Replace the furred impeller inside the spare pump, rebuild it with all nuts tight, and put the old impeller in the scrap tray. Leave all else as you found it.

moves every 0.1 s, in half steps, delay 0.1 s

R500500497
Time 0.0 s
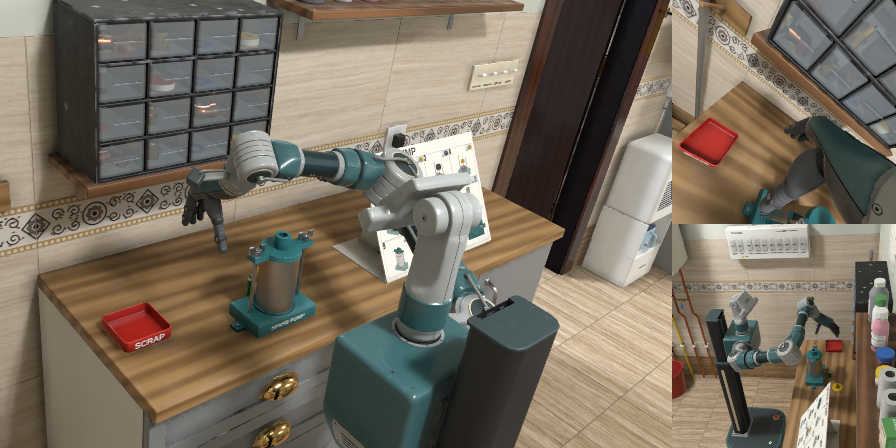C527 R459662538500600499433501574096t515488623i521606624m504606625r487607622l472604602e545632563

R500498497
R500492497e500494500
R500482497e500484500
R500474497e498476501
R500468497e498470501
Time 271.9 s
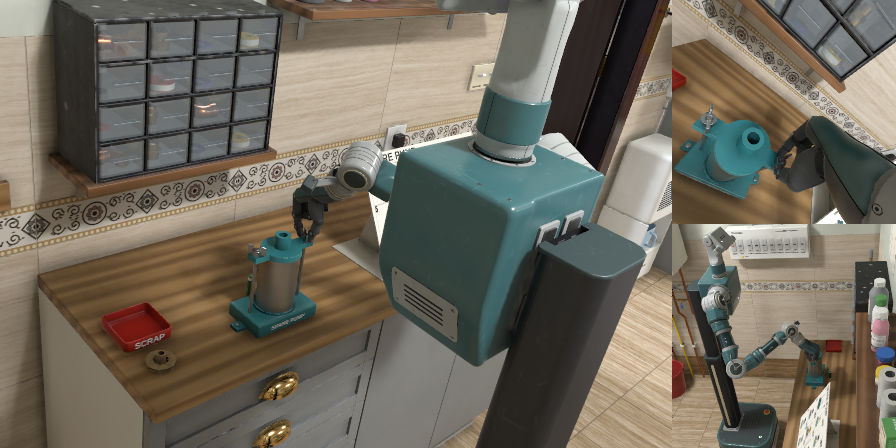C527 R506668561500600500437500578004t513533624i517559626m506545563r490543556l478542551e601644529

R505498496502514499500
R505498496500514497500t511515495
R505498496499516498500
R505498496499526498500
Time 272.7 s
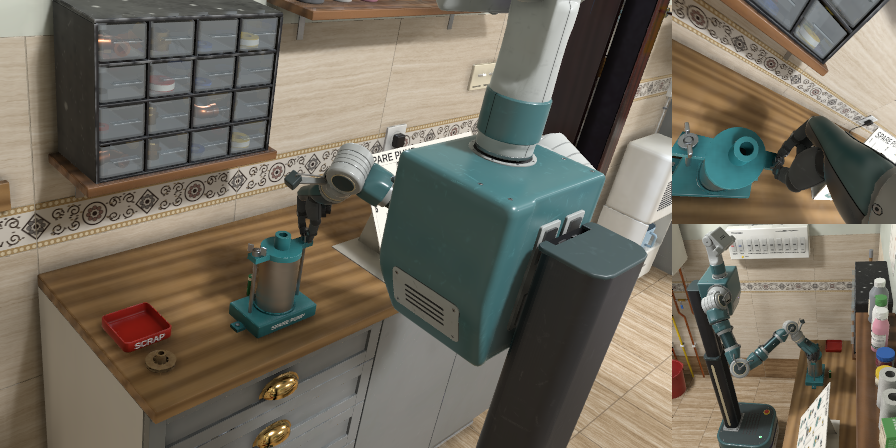C527 R507668561500600500463499593005t515532624i517559626m506545563r490543556l478542551e594648526

R500498497500494500500
hold
hold
hold
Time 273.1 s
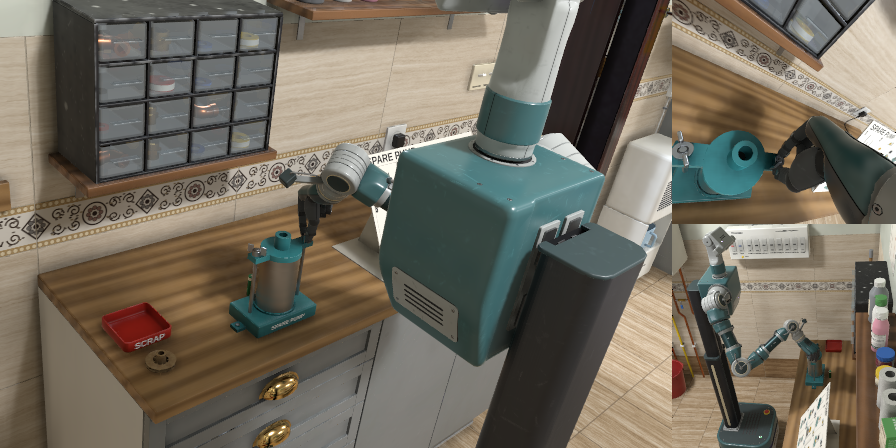C527 R507668562499600500466499594005t515532624i516559626m506545563r490543556l478542551e593649525

hold
Rt506512497i501486496
Rt502504499i500495499
Rt500499500i500501500
Rt501499500
Rt501498500i500502500
Rt502497500i500502500
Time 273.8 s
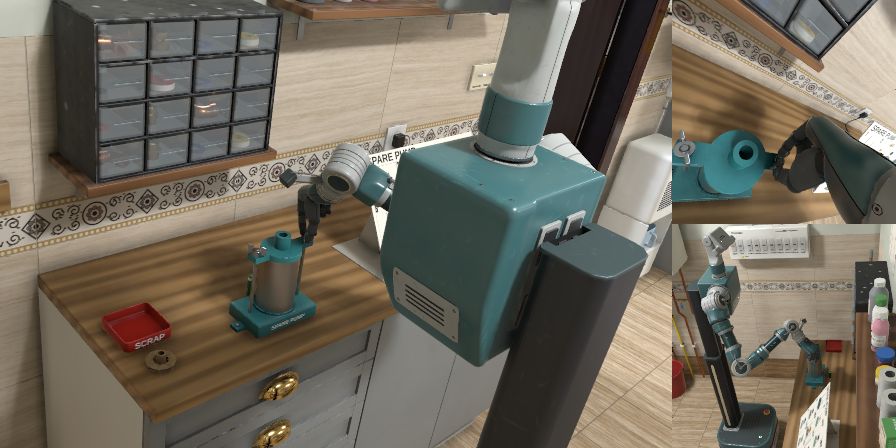C527 R507668561500600500466500594007t514530624i516561626m506545563r490543556l478542551e593649525

Rt502494500i500507499m500500502r500499501l500499501
Rt502491500i499510499r500497503l500500503
Rt501492500i499510499m500499507r500498506l500499504
Rt500498500i499503500m500500506r500500505l501497504
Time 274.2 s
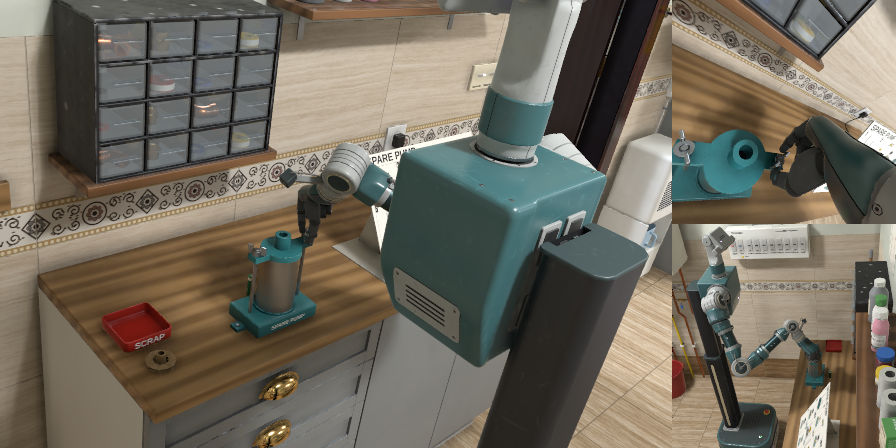C527 R507668561500600500467500594019t516523624i516569625m506545565r490541558l478541553e593649525

R500496497t499503500i499499500m500500506r500500503l501498504
R500480497m500500505r500500502l501499504
R499460496i500498500r500500504
R492436491500494500500t500502500i500497500r500500503
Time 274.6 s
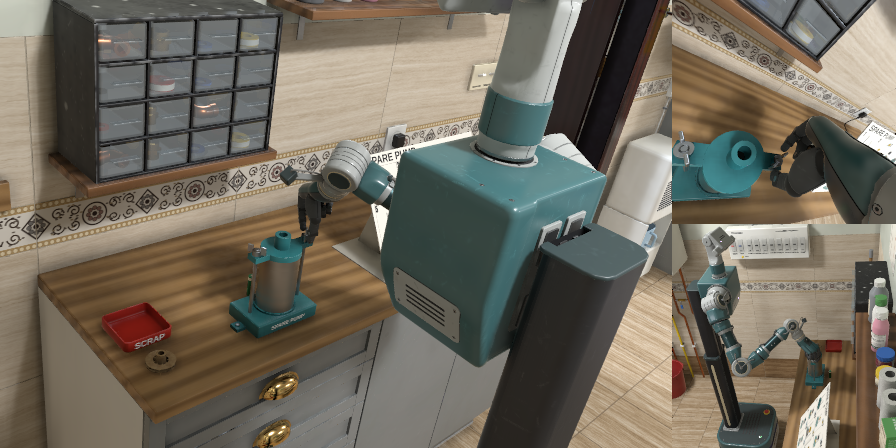C527 R507666562500600500467500594018t515524624i515570625m507544573r490540563l479539558e592649526

R486426483502484499500t501508499i501492499m500500499r500500501l500500499
R475446474502456499500t500501500i500498500m500500501r500500501l500500501
R469476466499430498500t500506499i501493499m500500499r500500499l500500499
R464500460499414498500t499497501i499503501m500500501r500500501l500500501
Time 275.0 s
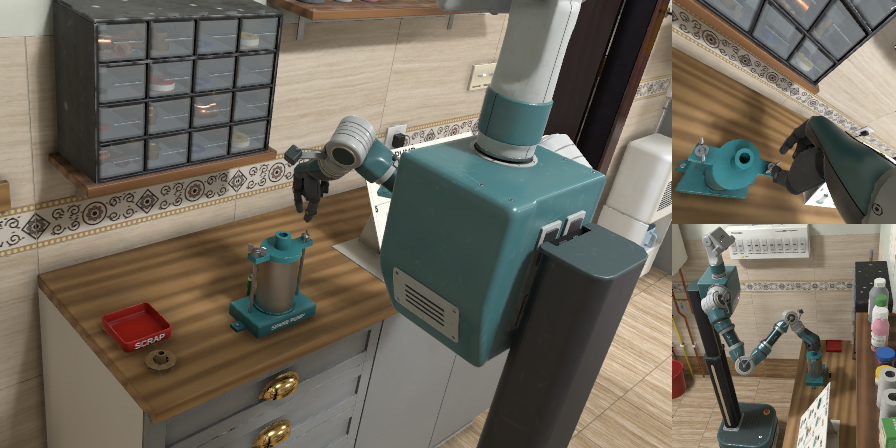C527 R503654558500600501449500586011t516528624i515566625m507544574r490540566l479539559e589645530

R460506458500410500500i499503500
R456512456500408500500
R454510455499408498500
R454510455499410498500
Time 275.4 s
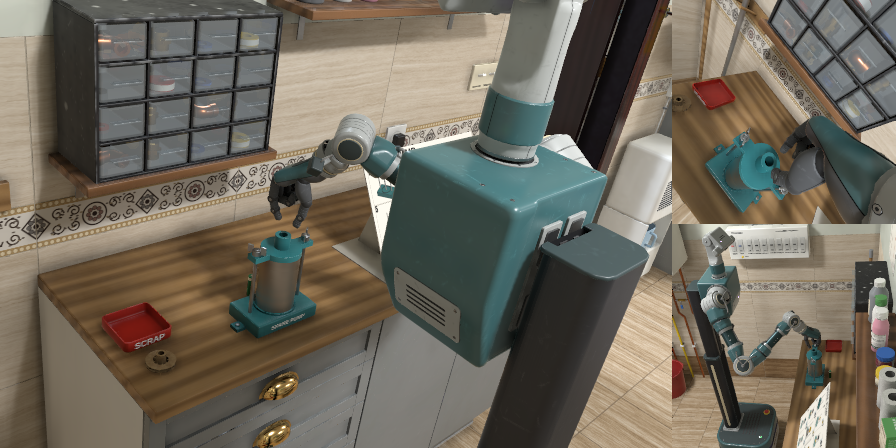C527 R495656551501600501408500540014t515526625i515567625m507544574r490540566l478539560e592642533

R456512456497410500500
R460512458498412501500
R464514463498420501500
R473522471498444501500
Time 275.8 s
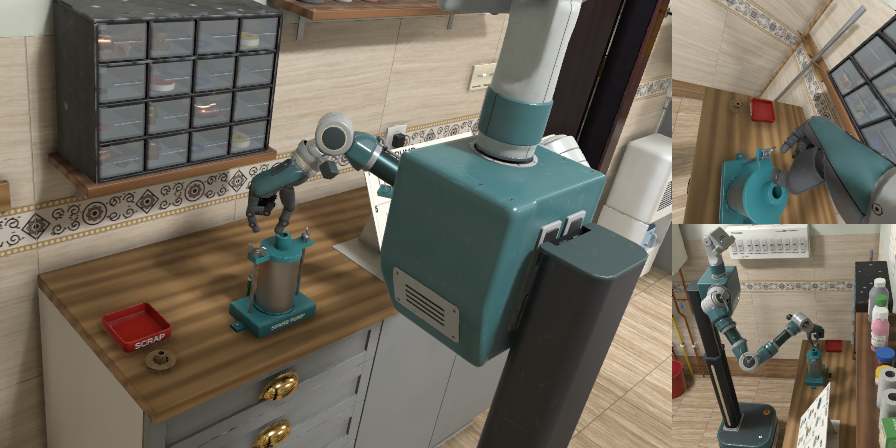C527 R487658542501600501402501480015t515526625i515568625m507544574r490540566l478539560e586637537

R485528482498470501500
R495520491500490500500
hold
hold
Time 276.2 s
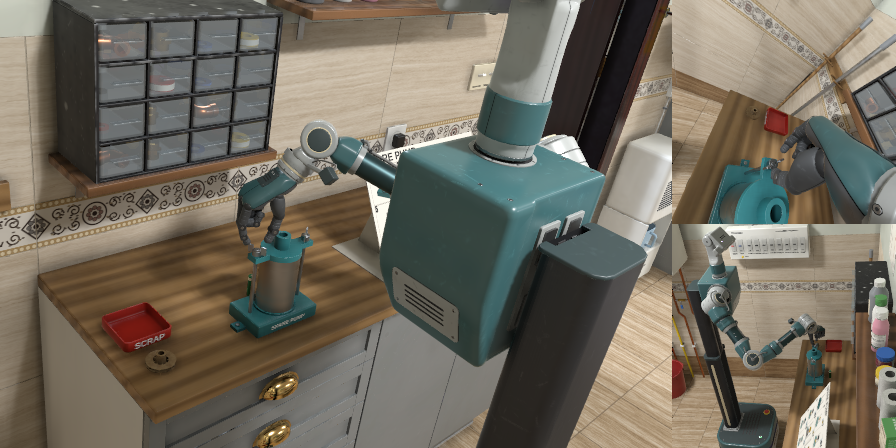C527 R484662540501600500408501461015t515526625i515568625m507544574r490540566l478539560e581637537

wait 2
R499500496500506500500
R500502497500510500500
R502502496498514501500
R502502499500514503500
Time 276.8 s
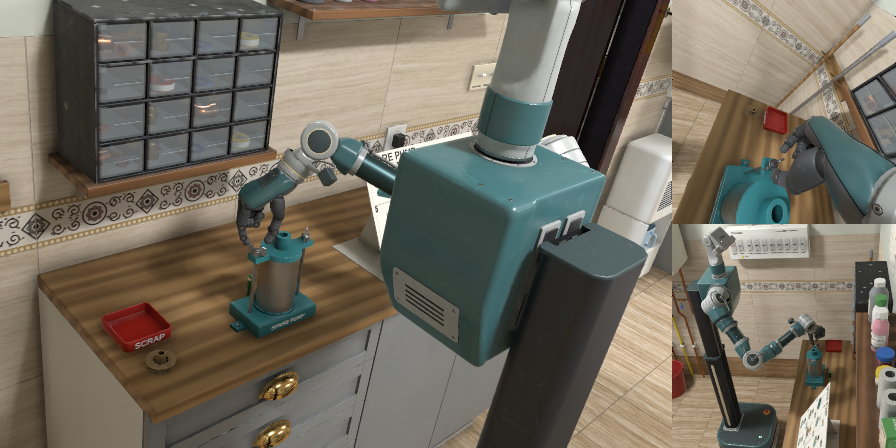C527 R484662540501600500407501464015t515526625i515568625m507544574r490540566l478539560e581638537

R500506497
R500510497
R500510497
R500510497
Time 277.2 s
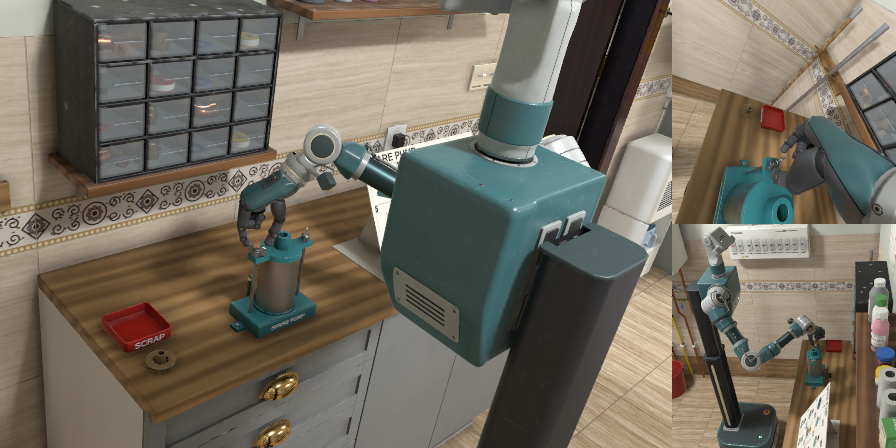C527 R484663540500600500405499470015t515526625i515568625m507544574r490540566l478539560e583639536

R500510497
R500510497
R499510496
R499510496
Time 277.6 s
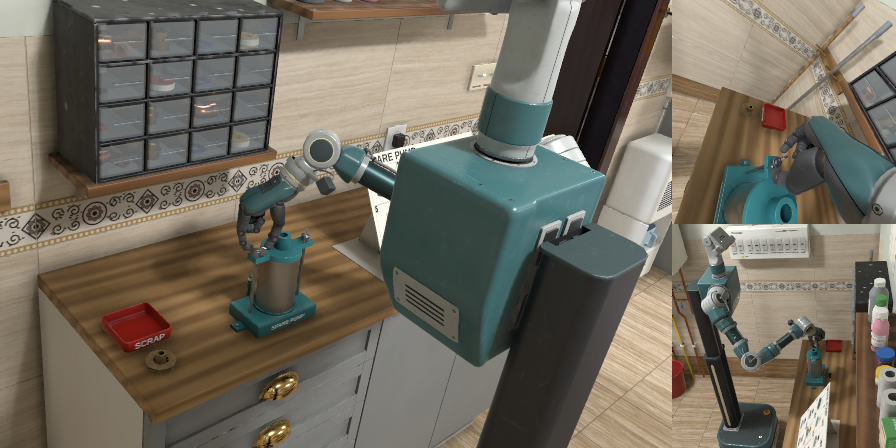C527 R484665540499600500405499470015t515526625i515568625m507544574r490540566l478539560e583639536

R500510497
R500508497
hold
hold
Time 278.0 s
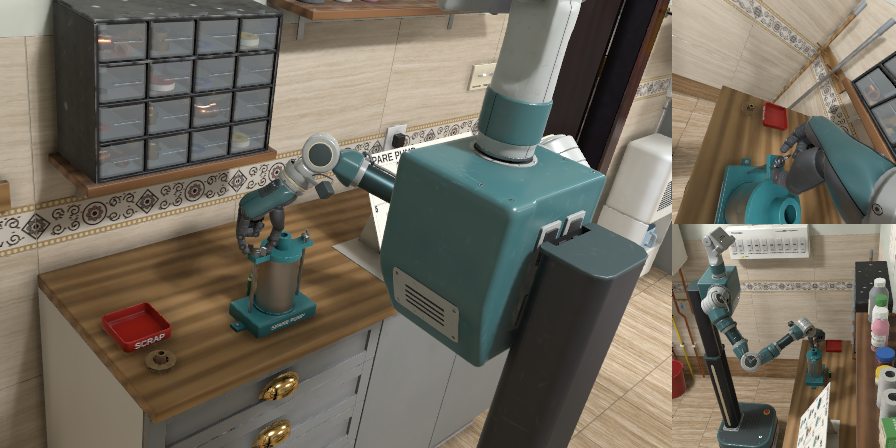C527 R484668540500600500405500470015t515526625i515568625m507544574r490540566l478539560e584640535

Rt500504500i500498500
Rt500507500i500496501
Ri500496500
Rt501504500i501495500
Rt501500500i501493500
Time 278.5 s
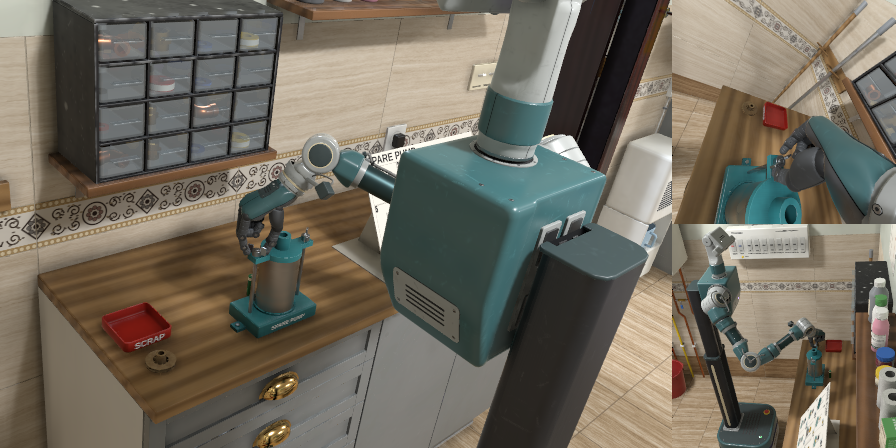C527 R484668540500600500405500470009t514530625i515565626m507544574r490540566l478539560e584640535

Rt501500499
hold
Rt501510498i501494498m500500499r500500499
Rt502517496i502489496m500500497r500500497l501500497
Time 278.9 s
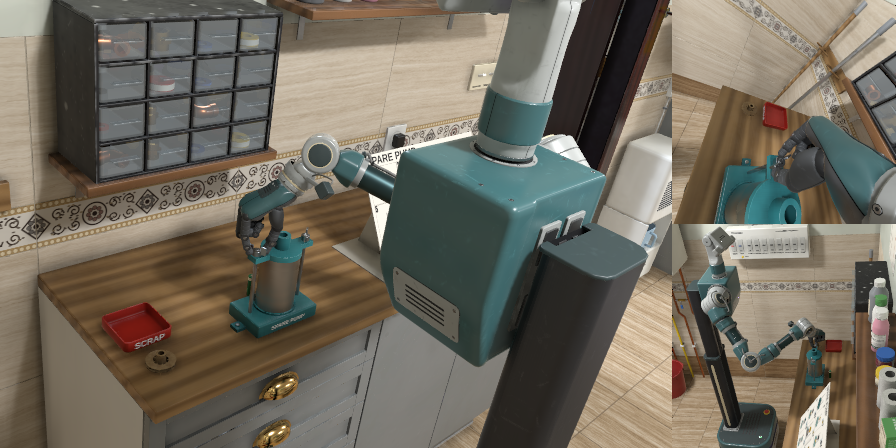C527 R483668540500600500405499470008t515529625i516560626m507544574r490540566l478539560e583640535

Rt502522493i502484493
Rt502517495i502486495m500500497r500500497
Rt502511497i502491497m500500497r500500497l501501497
Rt501508498i501493498m500500497r500500497
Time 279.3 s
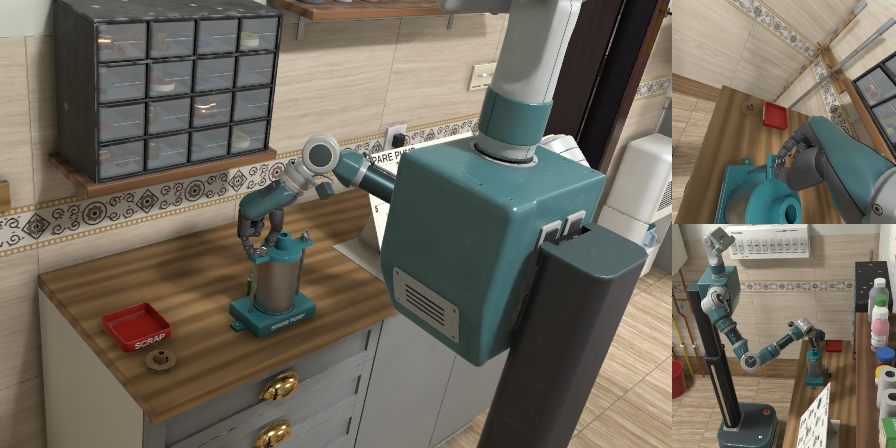C527 R484668540500600500405499470005t514532624i516559626m507544571r490540563l479539557e584640535

Rm500500497r500500497l500500498
Rm500500497r500500497l500500498
Rt502509498m500500497
hold
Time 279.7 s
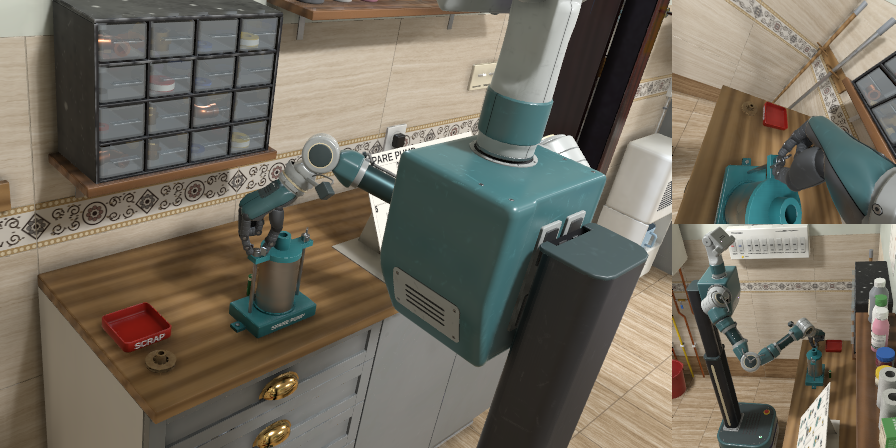C527 R484668540500600500405499470005t514532625i516560626m507544567r490540559l479540553e584640535

Rm500500497r499501499l500501499
hold
hold
R500500497500528500500r500501499l500501499
R500500497500556500500
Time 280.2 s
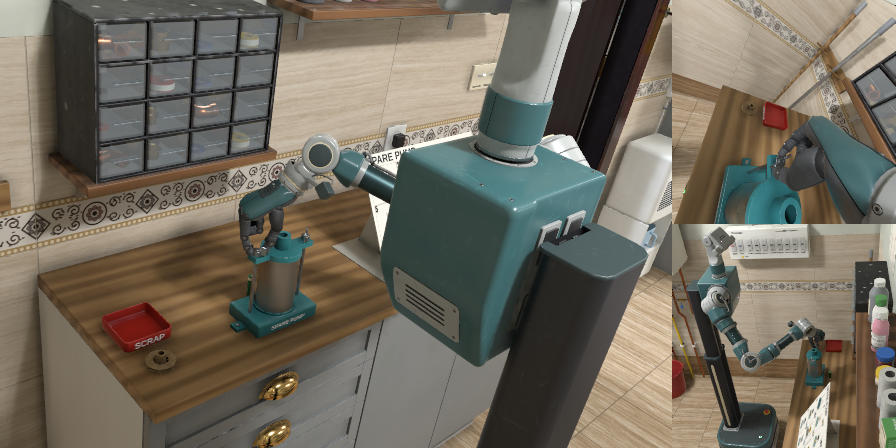C527 R484668540500600500405499470006t514531625i516560626m507544564r490541558l478541552e584640535

R502500496500570500500t502511497i501492497r500501499
R500500497500570500500t504512497i501490497m500501500r500501499
R499500498501564502500t507514496i502488496
R499498498501556502500t509515496i502486495m500501499r500501499
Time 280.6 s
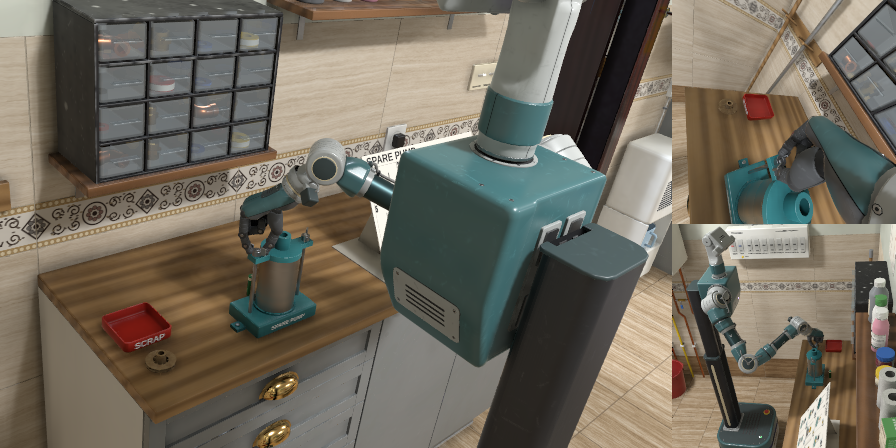C527 R484668540500600499401500511005t510532624i516560625m507544563r490542557l478542551e586644531

R502498499500548500500t510517495i502486495
R500498497502542499500t512518495i502484494
R500498497502532499500
R500498497502522499500t513519494
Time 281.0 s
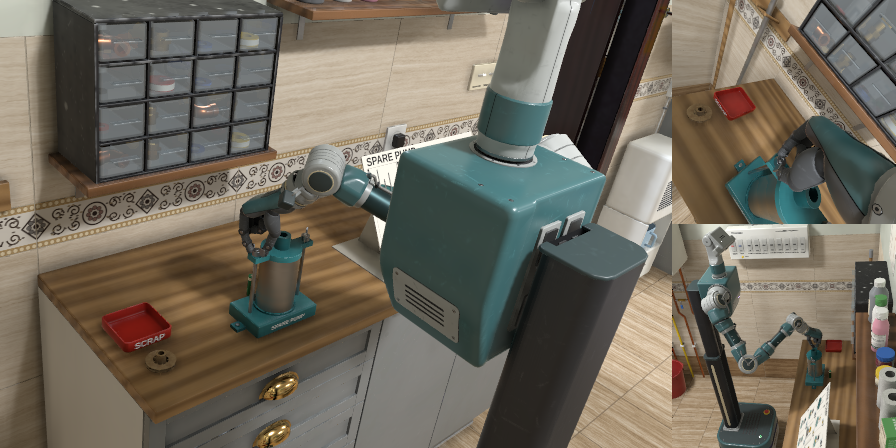C527 R484668540499600499410500544004t508533624i517559625m507545563r490543556l478542551e584649526

R500498497500496500500t514519494i501483493
hold
Rt515519494i502484494
hold
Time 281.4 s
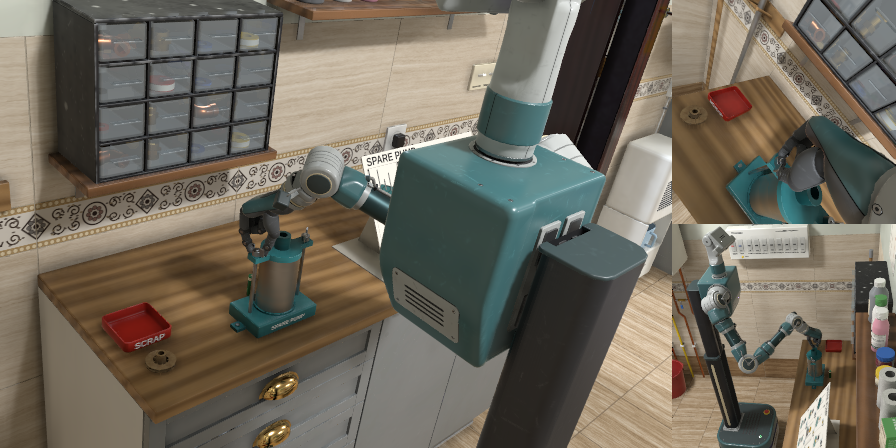C527 R484668540499600499411500546004t508533624i516559625m507545562r490543556l478542551e583649526

hold
Rt510514496i501489496
Rt503504499i500497499
Rt499499500i499501500
Rt500499500i499501500
Rt501498500i499502500
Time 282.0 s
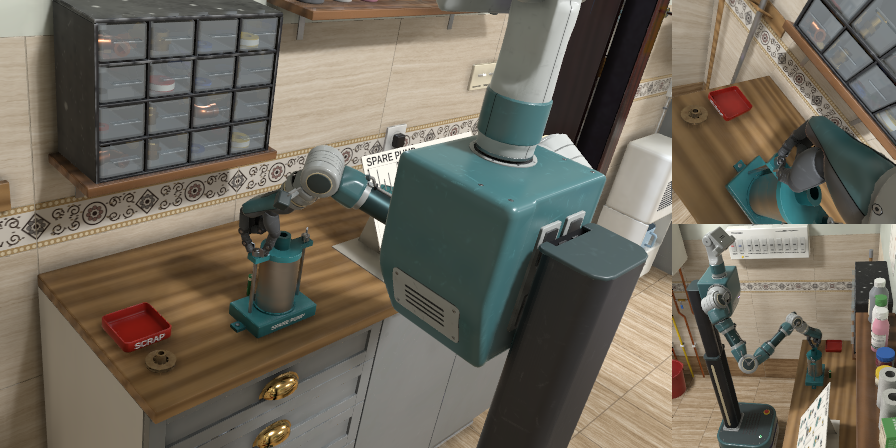C527 R484668540499600499411500546006t508532624i516560626m507545562r490543556l478542551e583649526

Rt502497500i500503500
Rt503493500i499507500m500500502r500499502l500499501
Rt507491501i499511500m500500504r500500504
Rt508492501i498511500m500498507r500499503l501498505
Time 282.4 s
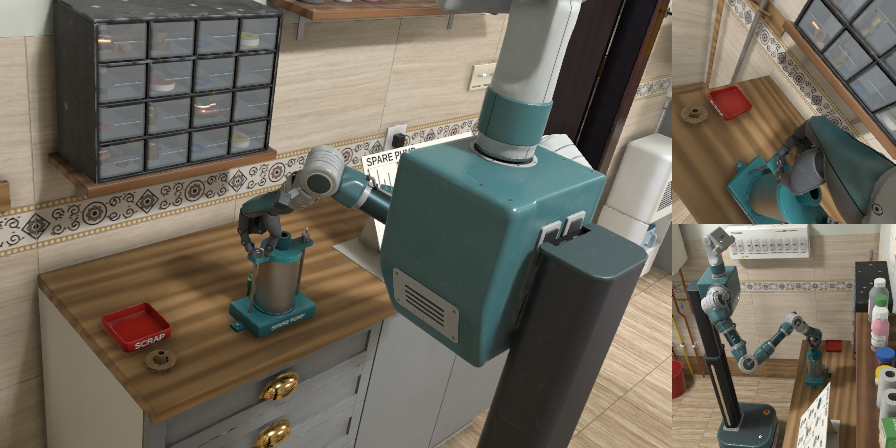C527 R484668540500600499411500546012t509527624i516564625m507545564r490542557l478541552e583649526

Rt508495501i498508500m499500506r500498506l501499504
R500496497t507498500i499504500m499500506r500498505
R499482496t502504500i500499500m500499505r500499505l500499504
R498460494t499510498i501492499m500499502r500500501l500500502
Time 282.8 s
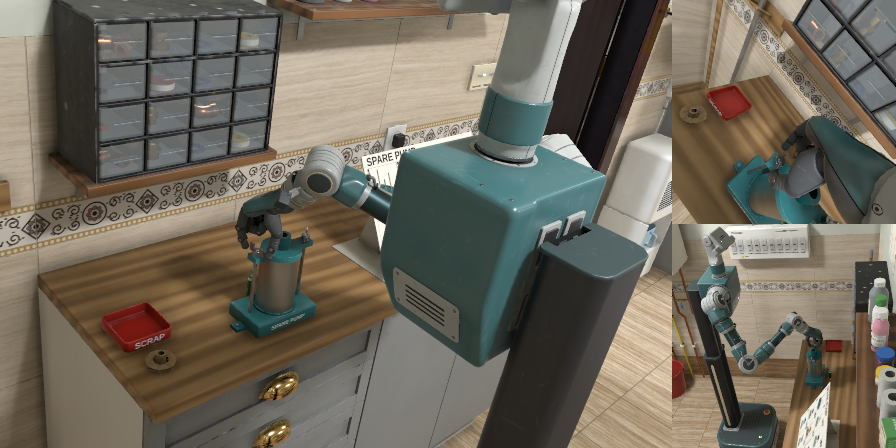C527 R484667540500600499412500547024t518520625i514574625m506544571r490540564l479540556e583649526

R496432493t498517497i502486498m500500497r500501498l500500499
R493428488500502500500t499520495i502484496m500500497r500500497l501501497
R473476468500508500500t499494501i500504501m500500502r500500502l500500502
R453536448500514500500i499510502m500499503r500500502l501499503
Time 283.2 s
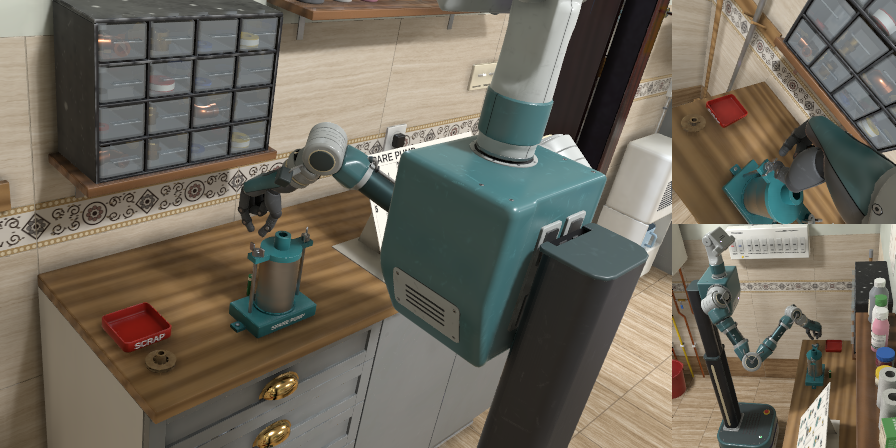C527 R483656539499600500412500548000t516538621i517559623m506544570r490540562l479540556e579646529

R442572437502516499500m500500502r500500502
R442576437502516499500m500500501r500500501l500500501
R443576438500516500500
R444576440500516500500
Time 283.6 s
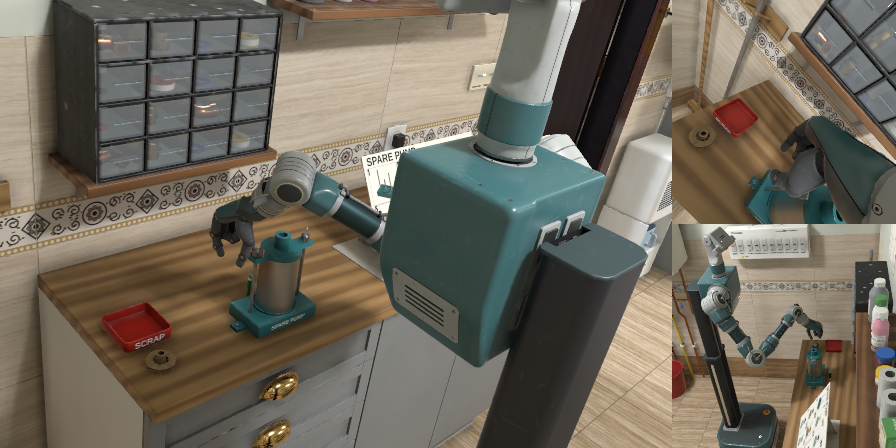C527 R471669528500600500418500557018t515524624i515570625m506543573r490540565l479539559e570651521

R444574440501516502500
R444576440501514502500
R444576440501514502500
R444574440501516502500e451506447
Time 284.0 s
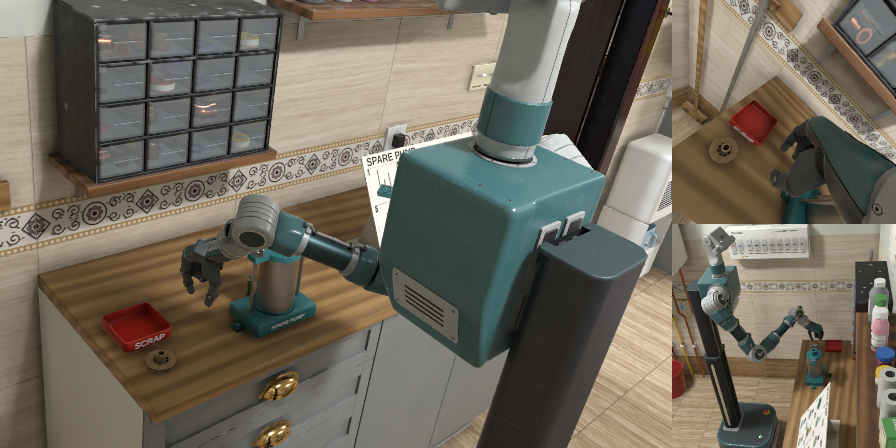C527 R460684516500600500424500565019t515523624i515570625m506543574r490540566l478539559e561656509

R446570441501516502500e449498454
R451564447501514502500e448486476
R462550458500510500500e455482493
R475534474500508500500e466482503
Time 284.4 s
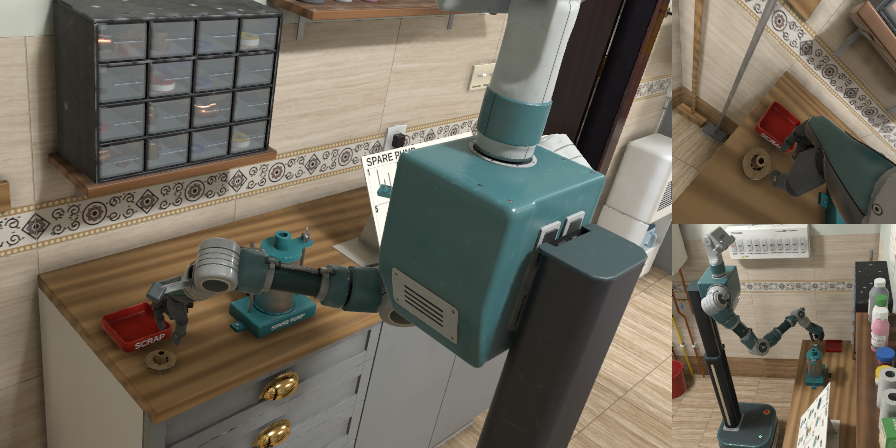C527 R449698505500600500431500573019t515523624i515570625m506543574r490540566l478539559e551656500

R488516486e481490503
hold
hold
hold
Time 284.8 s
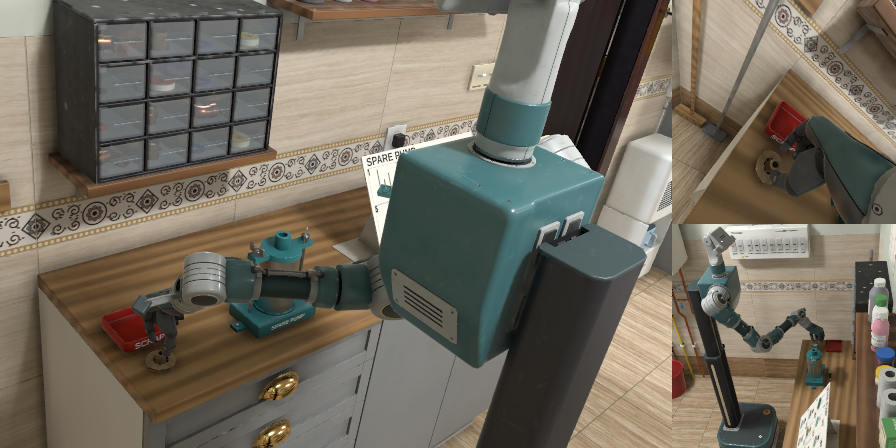C527 R447701503500600500433500575019t515523624i515570625m506543574r490540566l478539559e546653501

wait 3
R502500499
hold
R502500499
hold
hold
R503510497e500496503
R505522496e501496507
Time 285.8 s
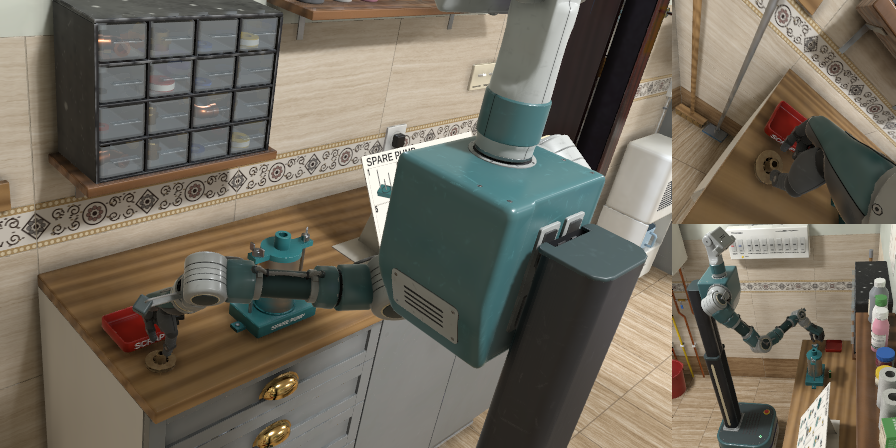C527 R447701503500600500433500574019t515523624i515570625m506543574r490540566l478539559e546653501

R505528496e501496510
R505526496e501498510
R503516497501498502500e500498506
hold
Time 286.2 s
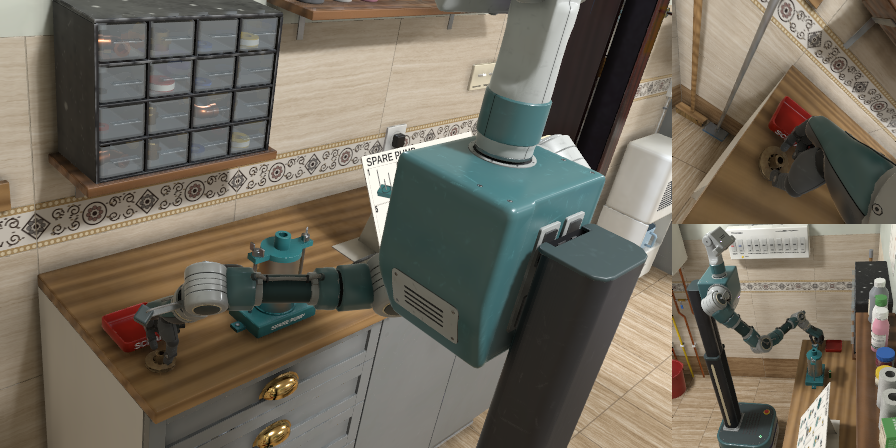C527 R448706503500600500433500574019t515523624i515570625m506543574r490540566l478539559e547653502

hold
Rt500503500i500498500
Rt500505500i500496500
hold
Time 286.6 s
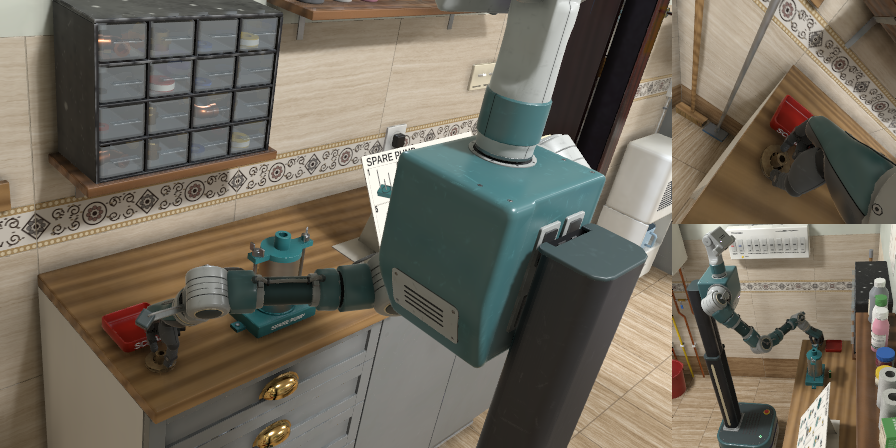C527 R448707503500600501433499574017t515525624i516570625m506543574r490540566l478539559e547653503

Rt500504500i500496500
Rt500504500i500496500
Rt500504500i500496500
Rt500504500i500496500
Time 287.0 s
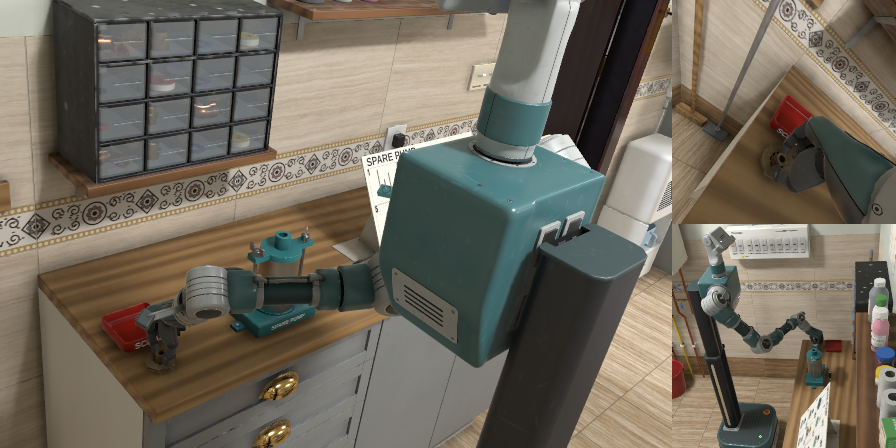C527 R448707503500600501433499574009t515530624i516565625m506543574r490540566l478539559e547653503

Rt500504500i500496500
Rt500501500i500498500
Rt500505498i500494498m500500499r500500499l500500499
Rt500508497i501492497m500500497r500500497l501500497
hold
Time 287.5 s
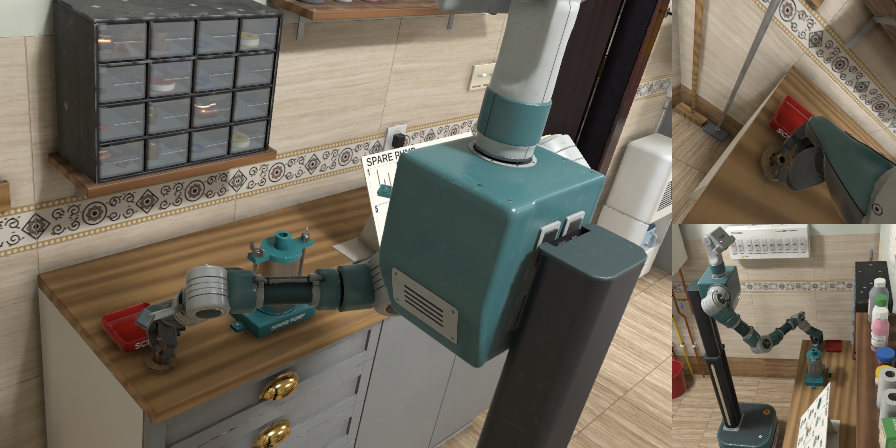C527 R448707503500600501433499574006t515532624i515562625m506543573r490540565l478539559e547653503

Rt500509498i501492498m500500497r500500497l501501497
Rt501509498m500500497r500500497l501501498
Rm500500497l500500498
Rm500500497r500500497l500500498
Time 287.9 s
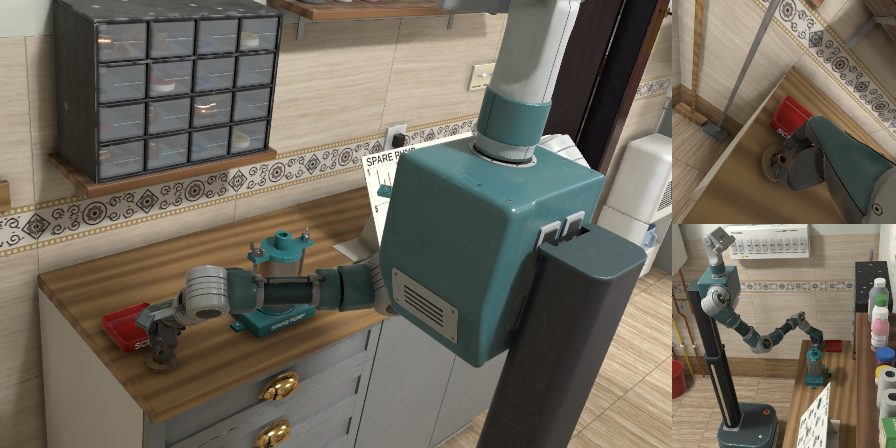C527 R448707503500600501433499574005t515533624i515562625m507543569r490540561l479540555e547653503

R502492499e495494509
R502476499m500500497r500501497l500501498e492486522
R497456503e489478530
R491442508m500500497l500501498e485478526
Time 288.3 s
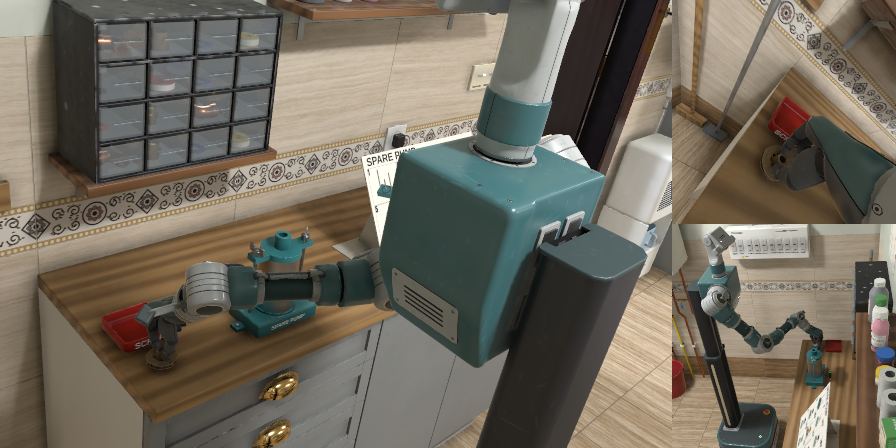C527 R448704503500600501433499574005t515533624i515562625m507544566r490541558l479540553e547652505

R476450528m500501498r499501498e475476521
R457474552e460460523
R443498569e446442529
R438506573e439434527
